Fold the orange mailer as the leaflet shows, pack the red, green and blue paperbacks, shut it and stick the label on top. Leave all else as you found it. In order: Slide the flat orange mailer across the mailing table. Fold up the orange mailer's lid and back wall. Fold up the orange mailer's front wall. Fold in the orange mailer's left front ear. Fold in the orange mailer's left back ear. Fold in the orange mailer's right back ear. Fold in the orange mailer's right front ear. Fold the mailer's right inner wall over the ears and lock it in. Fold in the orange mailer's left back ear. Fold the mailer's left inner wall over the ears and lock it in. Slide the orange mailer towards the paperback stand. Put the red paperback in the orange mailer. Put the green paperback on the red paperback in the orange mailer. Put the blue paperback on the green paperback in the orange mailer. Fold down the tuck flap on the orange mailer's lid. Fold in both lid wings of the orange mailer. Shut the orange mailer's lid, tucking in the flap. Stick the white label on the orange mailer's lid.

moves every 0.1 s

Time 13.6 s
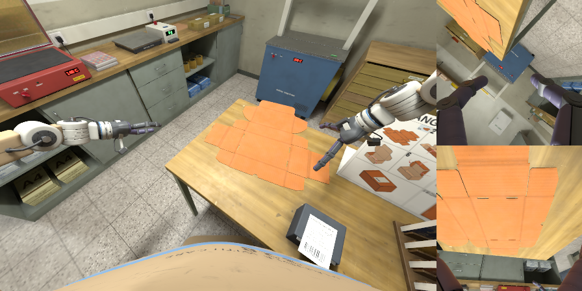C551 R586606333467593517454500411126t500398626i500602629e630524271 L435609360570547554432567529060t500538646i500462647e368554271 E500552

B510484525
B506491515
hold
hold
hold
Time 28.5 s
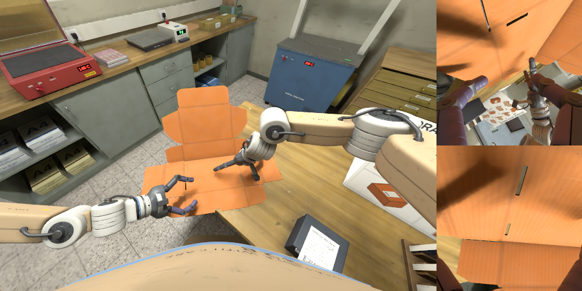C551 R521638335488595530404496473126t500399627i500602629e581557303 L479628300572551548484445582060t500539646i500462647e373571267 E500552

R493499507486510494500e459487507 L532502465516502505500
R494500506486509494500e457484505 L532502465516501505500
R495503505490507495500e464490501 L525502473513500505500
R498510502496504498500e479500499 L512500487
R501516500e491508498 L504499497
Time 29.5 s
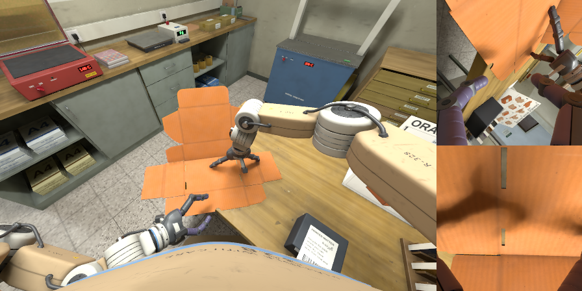C551 R519644339498599514401500486126t500399626i500604627e563555305 L490629288569546556490429570060t500539646i500462647e387593257 E500552

hold
Ri500496503
L501502499
Ri500496503 L500516501
L500529503e504501505
L499522508
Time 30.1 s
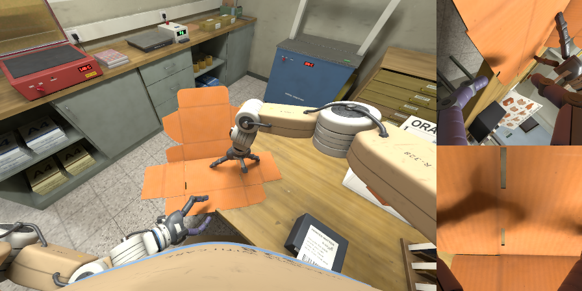C551 R518644339498599514401500485126t500398626i500604627e563555305 L489636289569545556490429570060t500539646i500462647e388593258 E500552

Ri500495503 L499507513
L498499517
Ri500495503 L498496518499500500500
Ri500496503 L499488514494500499500
Ri500496503 L499478511488500498500
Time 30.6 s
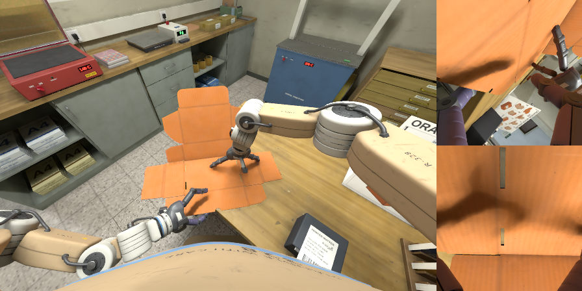C551 R518644339497599514401499485126t500398626i500603628e563555305 L488636297569547555489432572061t500539646i500461647e386589264 E500552

L500473512484501498500
Rt500500501 L499473515483501497500i500504500
Ri500495504 L498476519483500497500i500507500
L498480522483500497500i500509500e496455534
L497484526482500498500i500511499
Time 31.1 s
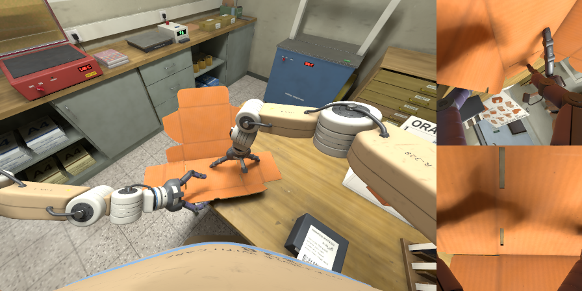C551 R518644339497599514401499485126t500397625i500603628e563555305 L487625305572557539486457589067t500539646i500455647e381569280 E500552

Rt500502501 L496490528484500498500i500513499
Ri500495504 L496493529488500499500i500514499
Rt500503502 L496497528493500500500i500514499
L496502529i500514499
Ri500494504 L497506527i500514498
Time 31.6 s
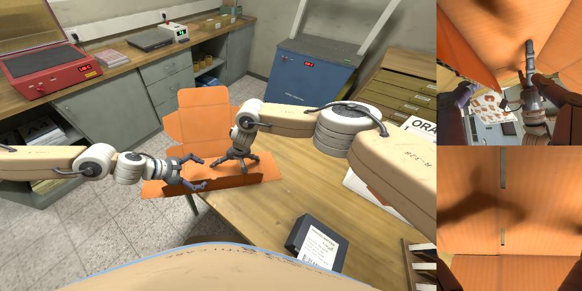C551 R518644339497599514401499486126t500398626i500603628e563554305 L485623319573562528486474596063t500539646i500459647e383558288 E500552

L497511525
L497513522i500513498
Ri500494504 L498509514
Ri500494504 L500503505
L502494491
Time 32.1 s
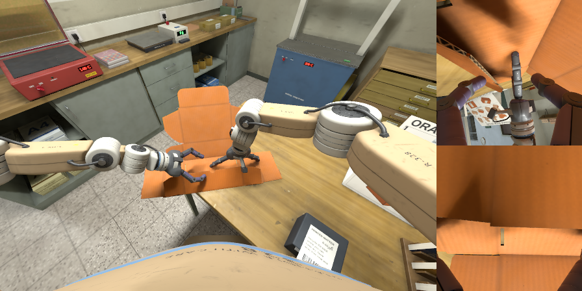C551 R518644339497599514401499486126t500398626i500602628e563555305 L484627327574562526486476596062t500539646i500460646e385559290 E500552

Rt500503502 L504485477i500514499e492493496
L506485466503500500500
L507491461504500500500i500505500
L505494463507500501500i500501500
L501492468510500502500i500498501
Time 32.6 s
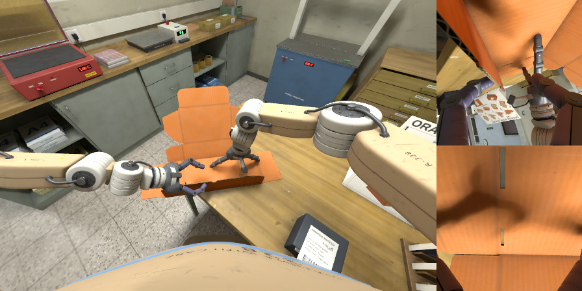C551 R518644339497599514401499486126t500398626i500603628e563555305 L486622310573561531486469594050t500539646i500472646e381561285 E500552

L496483470510500501500i500494501
L492476472507500501500i500492501
Rt500503502 L494483483i500492501
L499494494i500495500
Li500497500
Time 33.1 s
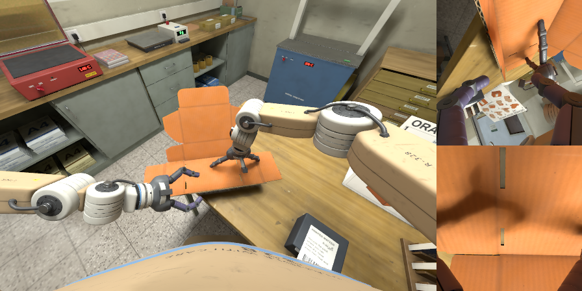C551 R518644339497599514401499486126t500398626i500603628e563555305 L483614300572559537486459590059t500539646i500463647e376562278 E500552

hold
hold
Rt500504502 L501499500501500500500
L491503493500500497500t500495500i500505500
L473508482497501491500
L460511474496501486500t500495500i500505500
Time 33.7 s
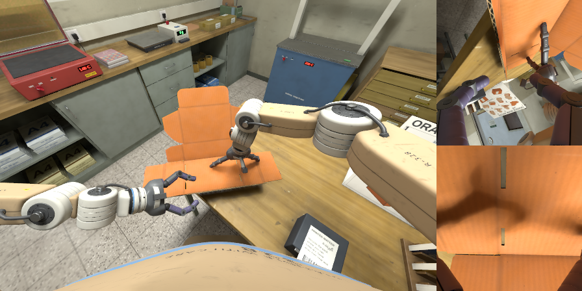C551 R518644338497599514401499486126t500399626i500603628e563554305 L478616296575555536485462591054t500535646i500465647e370562269 E500552

Rt500503502i500493505 L455512472496500485500t500496499i500505499
L457512471494498489500t500486497i500520495
L461511469491495494500t500493499i500509499
L466513473488496498500t500501501i500497501
L472517484485501501500
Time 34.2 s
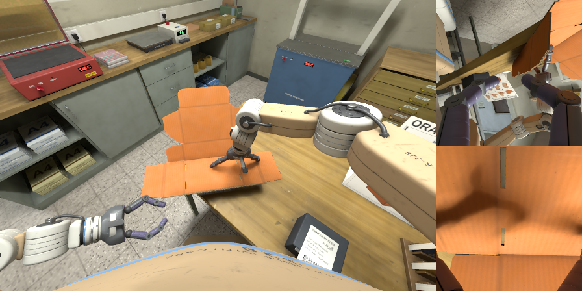C551 R519644339497599514401499486126t500399626i500603628e563555305 L455623282582547533475478594033t500526645i500477645e359552246 E500552

L477521497484506503500
L481522507484509503500t500502500
L487516509487508502500i500499500
L494506505494504502500
hold
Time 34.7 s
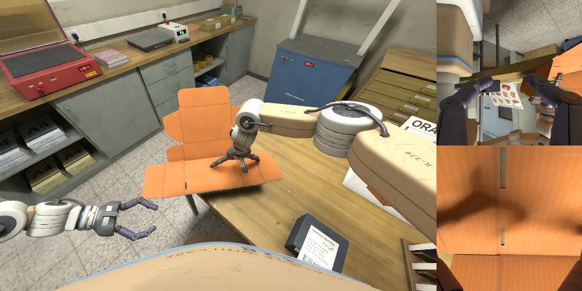C551 R519644339497599514401499486126t500399626i500603628e564555305 L446632282582555512486500599046t500531646i500469647e359551249 E500552

Ri500492505
hold
Ri500492506 L501499500500500500500
L504500500
Rt500503503 L518500501e504506513
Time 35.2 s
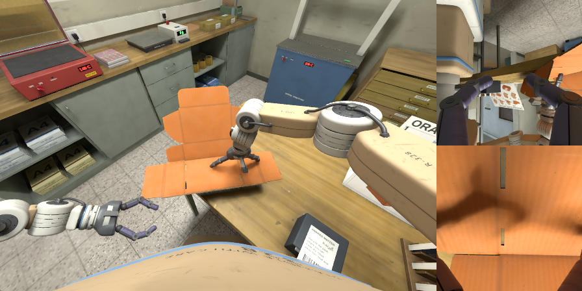C551 R519644339497599514401499486126t500398626i500603628e564555305 L448632282582556512486500599046t500531646i500469647e359551249 E500552

L531500505501500500500
L525499519505503501500
L511498532508505502500
L507497538510506502500
Rt500504503 L512497538510507501500
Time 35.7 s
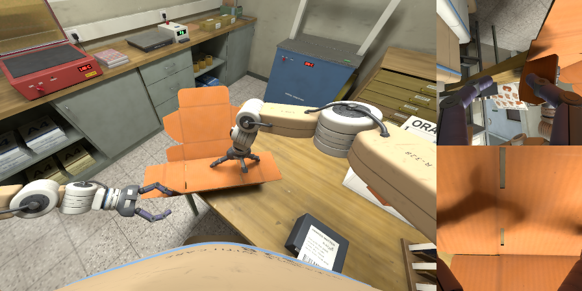C551 R519644339497599514401499486126t500398626i500603628e564555305 L457632296582556512494488599046t500531646i500469647e364555261 E500552

L522497531508506501500
L532498523506504501500t500501500
L538500512504502501500t500502500
Rt500504503 L537500504503501501500t500496500i500505500
Ri500491506 L524500499t500496500
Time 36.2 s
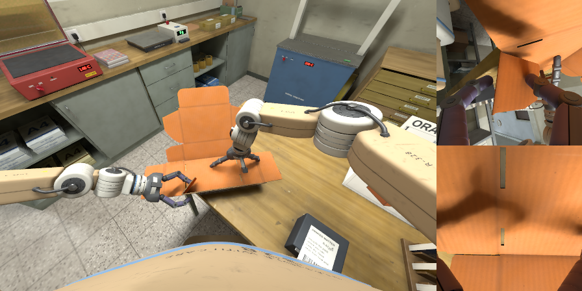C551 R518644338497599514401499486126t500398626i500603628e563554305 L474632305582556512500479598042t500529646i500471647e373562274 E500552

L509500498500499500500t500501500i500505500
L502500499499499500500i500505500
L501500499498499500500i500505500
Rt500505503 L501500499i500505500
L501500499499500499500i500505500
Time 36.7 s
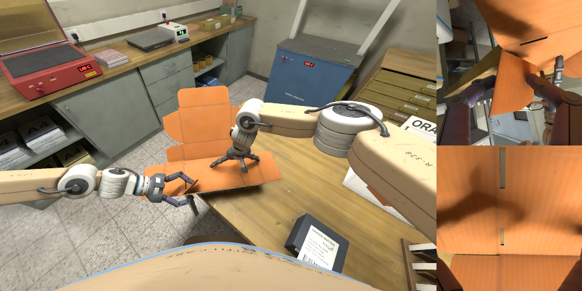C551 R518644339497599514401499486126t500398626i500602628e563554305 L475632304582555512498481598037t500531646i500478647e374563275 E500552

L501500499i500505500
L501500499499499500500i500505500
L501500499499499500500i500505500
L501500499499499500500i500505500
Ri500492506 L501500499499499499500i500501499
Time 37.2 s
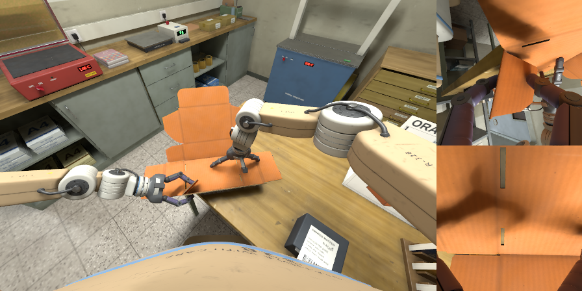C551 R518644339497599514401499486126t500398626i500602628e563554305 L475633304583555512497483599032t500532646i500483647e374564275 E500552

L501500500499499499500t500490498i500514494
Rt500505504 L501500500499499500500t500483496i500521490
L501500499499499500500t500488497i500517493
Lt500491498i500516494
L500499500t500493498i500514494
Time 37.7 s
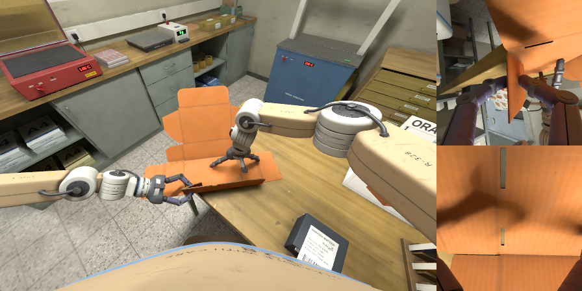C551 R518644339497599514401499486126t500398626i500603628e563554305 L475633304583554512495485599008t500519643i500495643e374564275 E500552

Ri500491507 Lt500491497i500516492
Lt500490496i500517490
Lt500488495i500519488
Ri500490507 Lt500487494i500521486
Lt500490496i500516491
L498498500501501500500t500497499i500506497
L497498500501501501500t500502500i500499500
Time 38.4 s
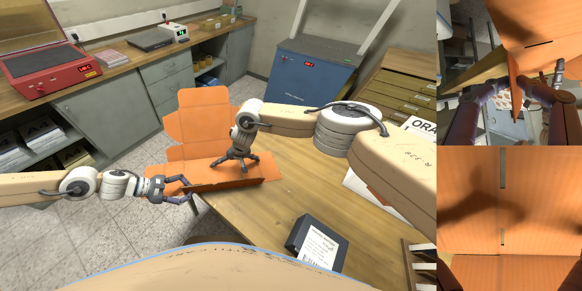C551 R518644339497599514401499486126t500398626i500603628e563554305 L474633304583554512496484599003t500517643i500497643e374564275 E500552

Rt500505504 L496498500501501501500t500504500i500497500
L495497500502501501500t500505500i500496499
Ri500490507 L496497499502501501500t500517502i500477502
L497498499502501501500t500520503i500473502
L497498499t500520502i500474502
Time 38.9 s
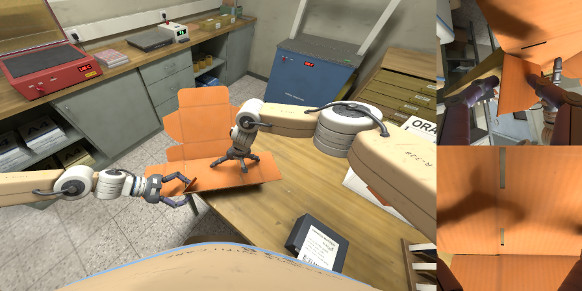C551 R518644339497599514401499486126t500398626i500602628e563554305 L472632304582555512498481598046t500536645i500474645e373563274 E500552

L496498499501501501500t500512501i500489501
L486498498t500500501i500499501
L475499496t500495501e488488488
L470499494
L470499496t500495499
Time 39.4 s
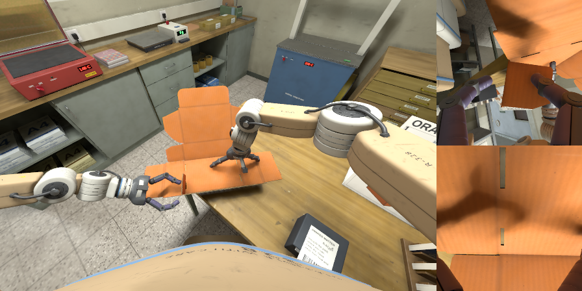C551 R518644339497599514401499486126t500398626i500602628e563555305 L461632302582556512498481598053t500538647i500469647e368558268 E500552

L477499504496494499500t500493499
Rt500506504 L483500513492487499500
L486500517490484499500t500496500
L486499517490484499500
L485499517490484499500
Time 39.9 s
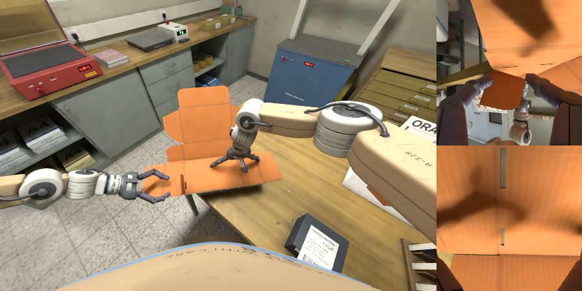C551 R518644339497599514401499486126t500398626i500602628e563554305 L451632310579557523475496597046t500531646i500469647e365556263 E500552

L486500517490483499500
L486500517490483499500
L486499517491484498500
L486499519491484499500
L488500522491485499500
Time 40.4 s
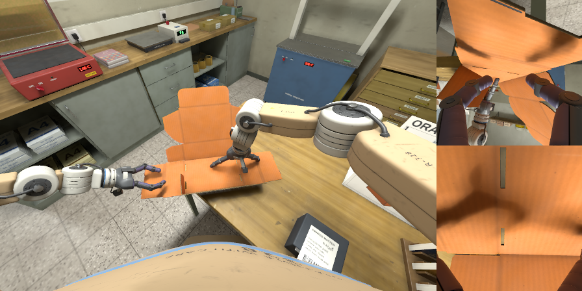C551 R519644339497599514401499486126t500398626i500602628e564555305 L442633321571561535447514583046t500531646i500469647e364555262 E500552

L493501532494490499500
L499502541
L504501544e517505530
L509501541
L523499526
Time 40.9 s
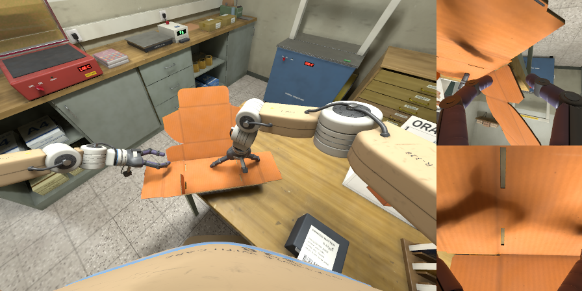C551 R519644338497599514401499486126t500398626i500603628e564554305 L444634342570561537442518580046t500531646i500469647e371558274 E500552

L535495507
Rt500506505 L531485487
L521477473
L524475471
L528478477
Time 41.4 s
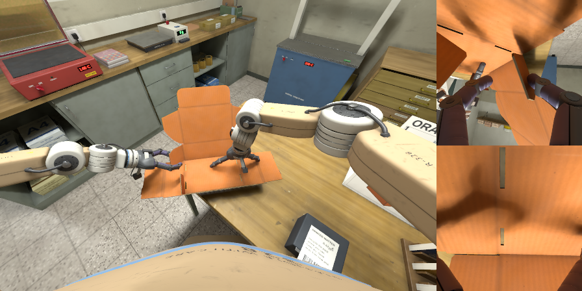C551 R518644339497599514401499486126t500398626i500602628e564554305 L459625333569561538442517579047t500533646i500469647e372557275 E500552

Ri500490507 L515484483
L495491487t500498500
L474497492
L464503497500502500500t500505500i500493500
L474507499501507502500t500519500i500482500
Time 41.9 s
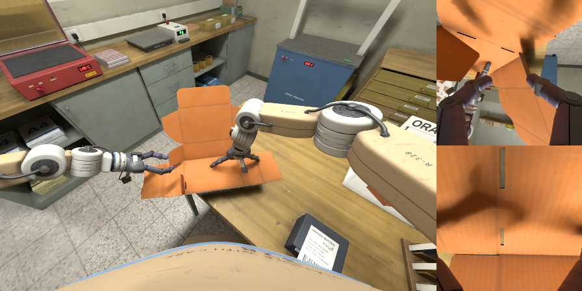C551 R518644339497599514401499486126t500398626i500602628e564554305 L450624329570561536444517581052t500534646i500466647e367554268 E500552

L492510498503513504500t500530500i500470500e503496507
Rt500507505 L500511499503516505500t500536500i500464500
L501510499503517505500t500524500i500472499
L501511498503518505500t500511500
L501511498503517504500t500506499
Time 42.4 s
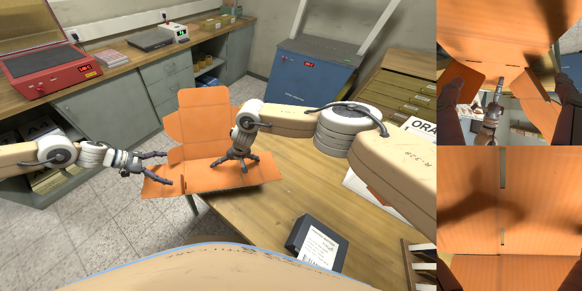C551 R518644339497599514401499486126t500398626i500602628e564555305 L449630327573566518470508595126t500572647i500427646e370553275 E500552

L501511498504517504500
L501511498504517505500t500502499
L501511498503517505500t500499500
L501510498503516505500
L501506499502510503500
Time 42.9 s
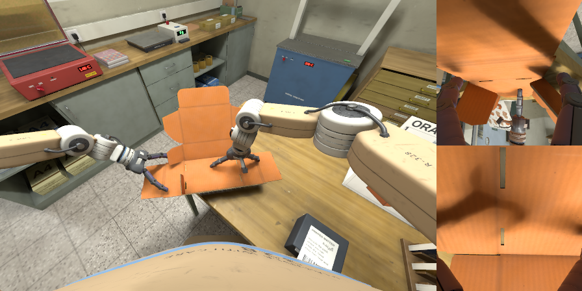C551 R518644338497599514401499486126t500398626i500602628e563555305 L449637326571570500500500600126t500575646i500426646e378554284 E500552

hold
L501499499500500501500
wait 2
Rt500507505
Lt500505497i500495498
Lt500514492i500486493
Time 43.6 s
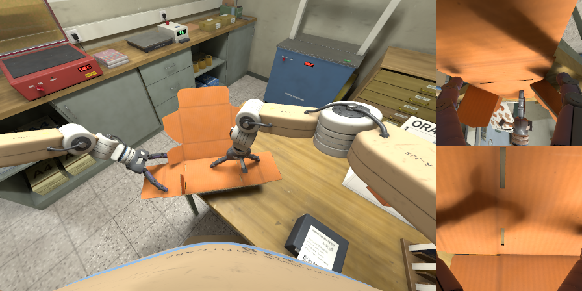C551 R518644338497599514401499486126t500398626i500602628e563555305 L449637326570571500500500600126t500575646i500425646e378553285 E500552

Lt500522485i500477486
L501499499t500522483i500477484
Li500483488
Li500491493
hold
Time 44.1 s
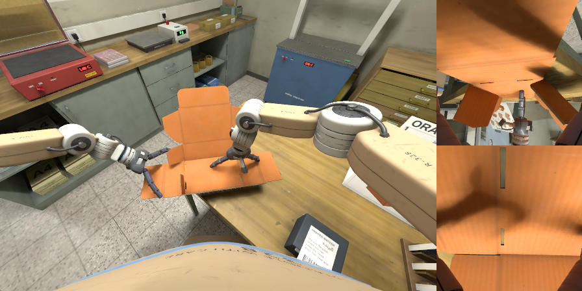C551 R518644338497599514401499486126t500398626i500602628e563555305 L449637326570571500500500600126t500601627i500398629e378553285 E500552

hold
L510502502500501499500
Rt500508506 L519504504499502498500
L524505504499502497500
L524505504499502497500
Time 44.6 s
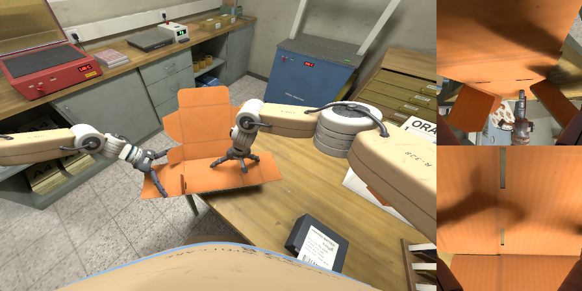C551 R518644338497599514401499486126t500398626i500602628e563555305 L456639327572569497503501600126t500601626i500398629e383556288 E500552

L524503503499501497500
L524500501499500497500
L518495494501499496500
L511490485503498494500
L507486482504497493500
